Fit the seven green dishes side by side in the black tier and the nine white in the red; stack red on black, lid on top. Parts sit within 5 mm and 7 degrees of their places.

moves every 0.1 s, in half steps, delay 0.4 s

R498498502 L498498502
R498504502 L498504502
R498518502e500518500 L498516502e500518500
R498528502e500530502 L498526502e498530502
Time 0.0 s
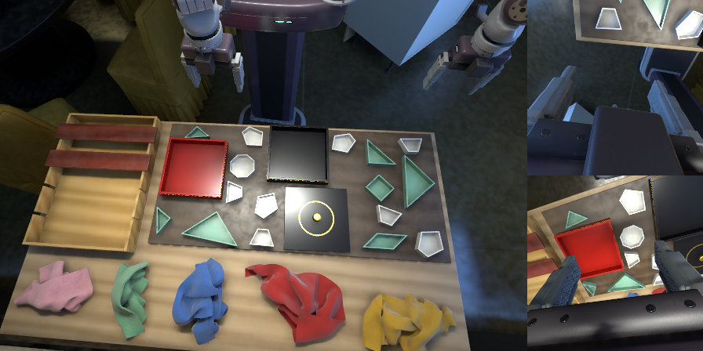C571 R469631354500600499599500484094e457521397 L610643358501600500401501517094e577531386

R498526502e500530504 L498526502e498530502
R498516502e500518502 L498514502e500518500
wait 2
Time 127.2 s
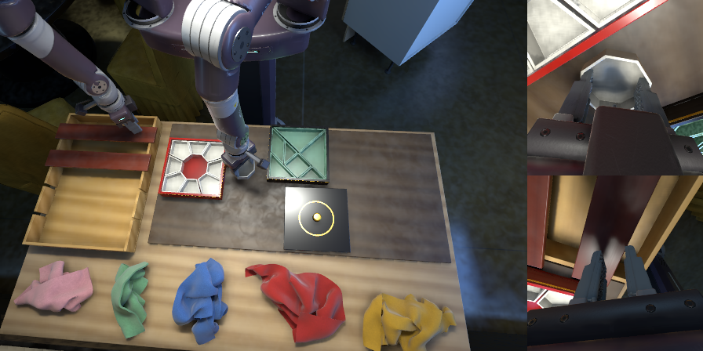C571 R388691361499600500453500588027e389564362 L476704330500600499570501571056e480578337

L478458499
L452466499500502500500
L416480497500506500500
L390494498500508500500
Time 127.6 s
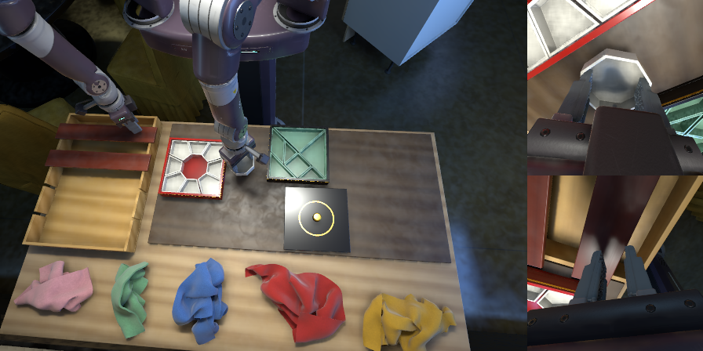C571 R388691361499600500453500588027e389564362 L476695330500600499570501571056e482571339

L378502497500508500500
L382506498500508500500
L408512499500506502500
L440514499500504502500
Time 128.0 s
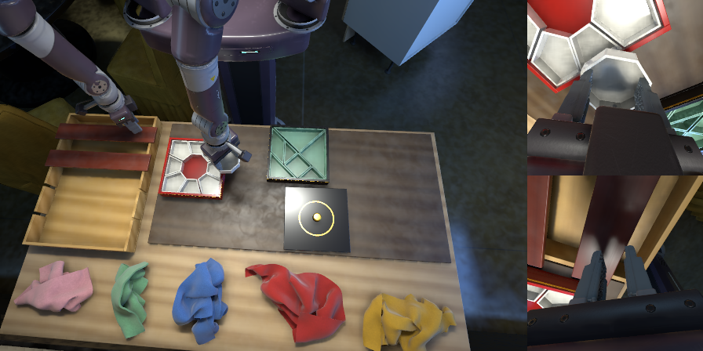C571 R388691361499600500453499588027e389564362 L462689329500600499572501569056e476565345

L472508500
hold
hold
hold
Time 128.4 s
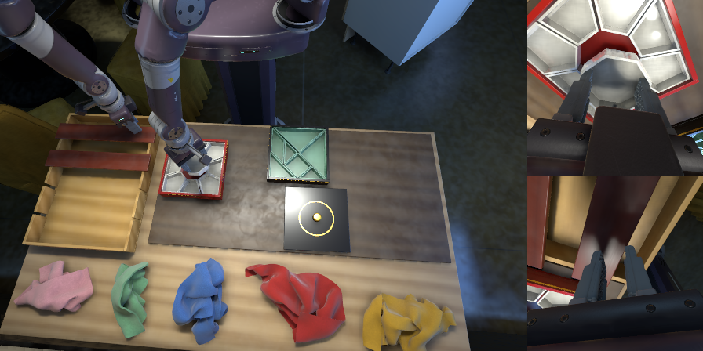C571 R388691361499600500453500588027e389564362 L439691329501600499575500566056e464572350

hold
hold
hold
hold
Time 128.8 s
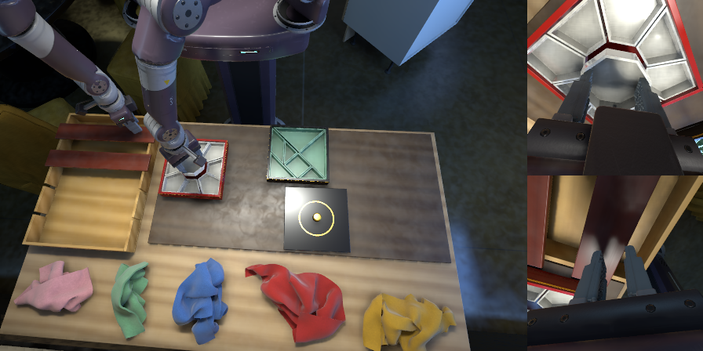C571 R388691361499600500453500588027e389564362 L437692329500600499576500565056e462574351

hold
hold
hold
hold
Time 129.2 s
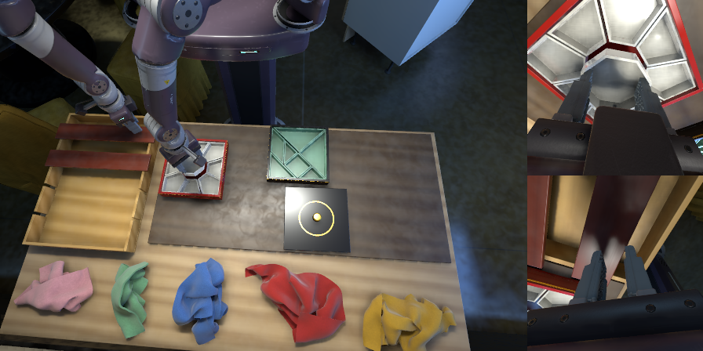C571 R388691361499600500453500588027e389564362 L437692329500600499576500565056e462574351

hold
L502504500500500502500
R500500502498500498500 L502512500
L502520502
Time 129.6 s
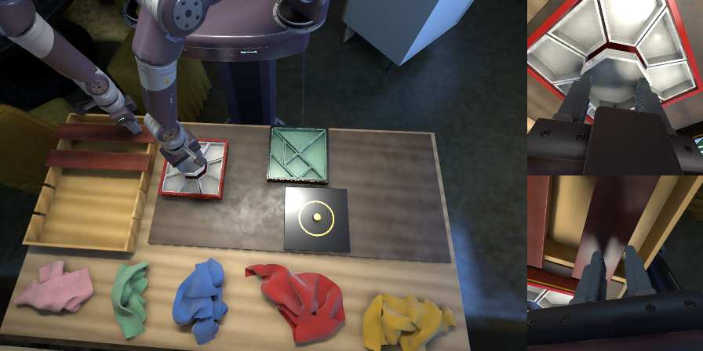C571 R388691361499600500453500588027e389564362 L437692329500600499576500565056e462574351

R502498500500500500500 L502522502
L502524502
L502524500
R502498502 L502520502
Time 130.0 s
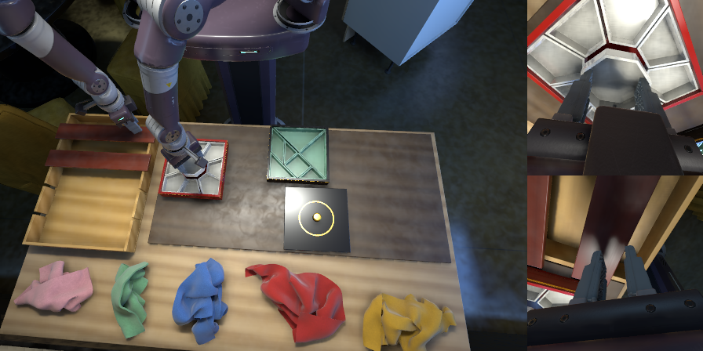C571 R387692361500600499453501588027e388565363 L437695329499600499576501566056e462576350

L502516502
L502510502
L502506500500500500490
L502502500500500500490
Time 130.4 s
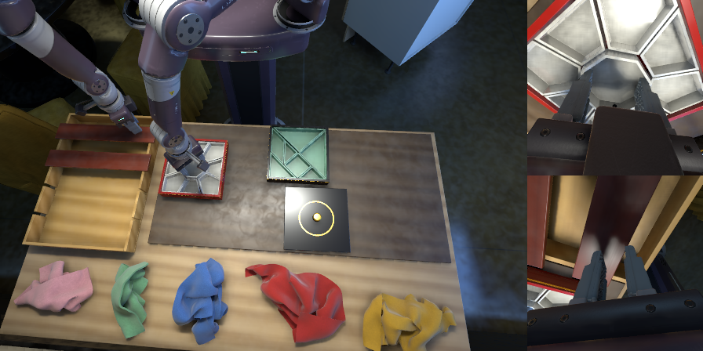C571 R388692361500600500453500588027e389564362 L437700329500600499576501565056e461580350

L502498502500500502491
hold
hold
hold
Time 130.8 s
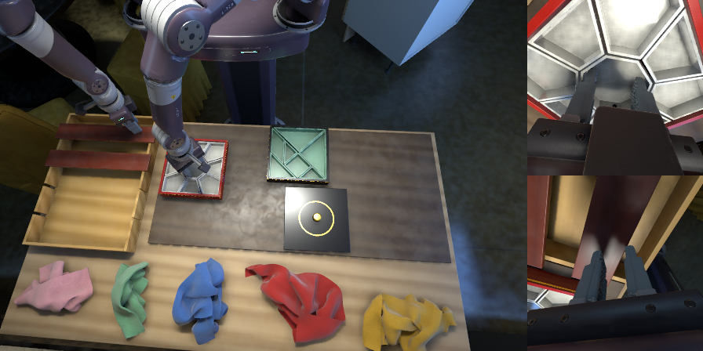C571 R388692361500600500453500588027e389564362 L437703329500600499576501565046e461583349

hold
hold
hold
L502490502
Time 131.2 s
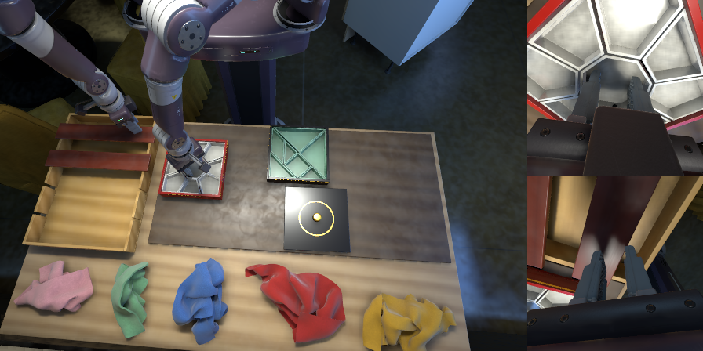C571 R388692361500600500453500588027e389565362 L437703329499600499576501565037e461583349

L502478502
L502462502
R502496500500502500497 L502450502500498500487
R508486492500518500500 L508446500500480498500
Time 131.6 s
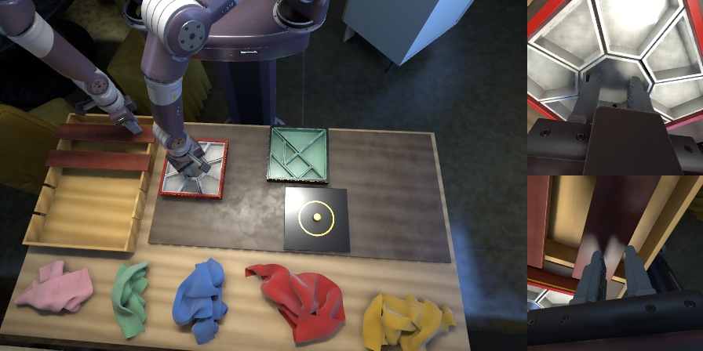C571 R388692361500600500453500588027e389565362 L437702329499600500576501565037e461583349

R519476483500538502500 L518450501500458498500
R532482470500564502500 L528470500500430500500
R538492458500584500500e542496472 L534490500500406500500
R541498452498594498500 L536498500502396500500
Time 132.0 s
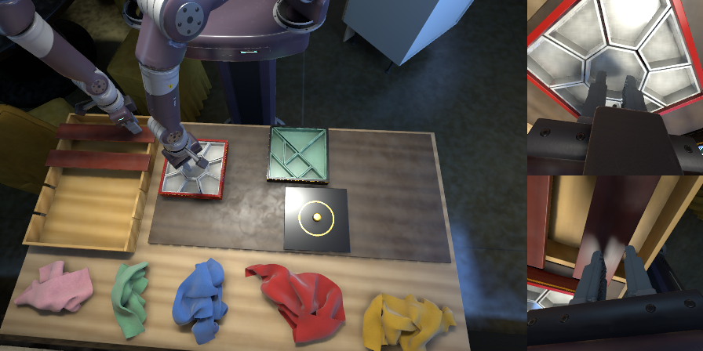C571 R388691361500600500455500589027e389564362 L437694329499600499574502567024e462576350

R541500452498596500500 L536498498502394500500
R541498454500596500500 L538500500500394500500
R543496454500596498500 L538498500500394498500
R541496450498596498500 L538498500500394500500
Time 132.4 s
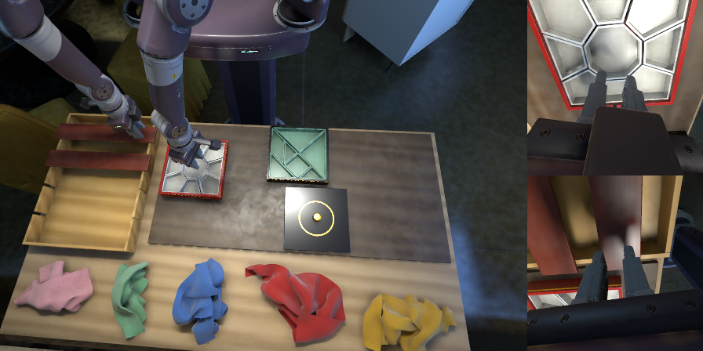C571 R395688353499600500506500600024e396561358 L443688328499600499525501597024e465569350

R541498450498596500500 L538500500500394500500
R543502450500596500500 L538502500500394500500
R541506452500592498500 L536506500500398500500
R532512464498572498500 L528508500500420500500
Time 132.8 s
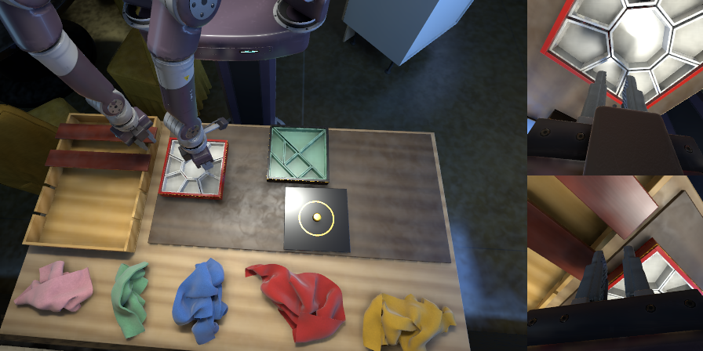C571 R404688343499600500571501571024e406562352 L451689328499600499447500585024e469567348

R521512475498548500500 L518508501500448500500
R511506489498524500500 L510506503500474500500
R504502498
hold
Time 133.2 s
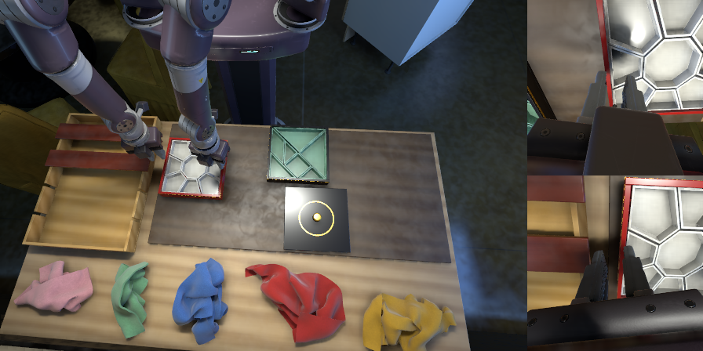C571 R412690332500600500600500509024e413563342 L458690327499600499403500525024e473567346

hold
R502508500 L502506502
R502520500 L502518502
R502534502 L502534502
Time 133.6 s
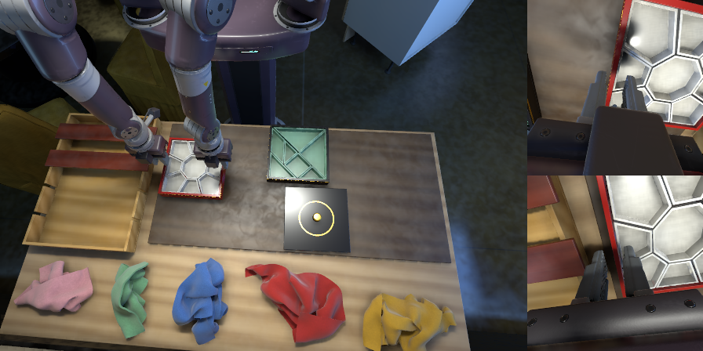C571 R414691330500600499600500493024e416565340 L460691327499600499400499507024e474568345

R502544502 L502544502500500500500
R502536502 L502538502
R500522502 L502524502
R500510502 L502510502
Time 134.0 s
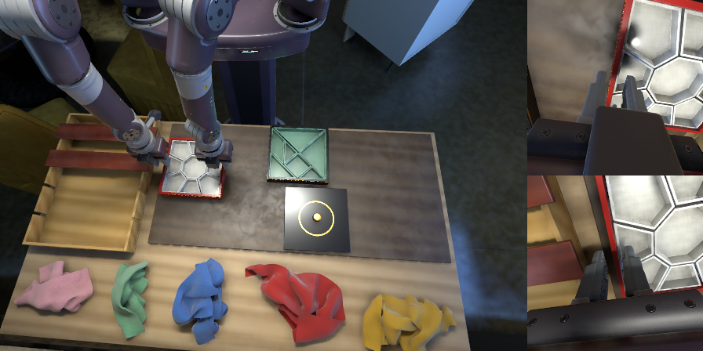C571 R414695330500600499600500494024e416567340 L460694327499600499400500508024e474570344

hold
hold
R502498502500500500477 L502498502500500500476
hold
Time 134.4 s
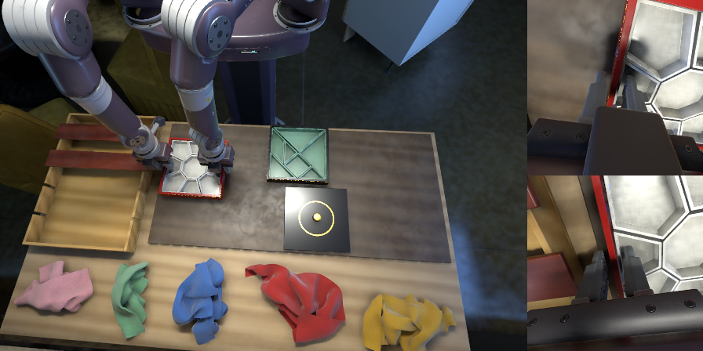C571 R414702330500600500600500494024e416575340 L460701327500600500400500508024e472577343

R502498502
hold
hold
hold
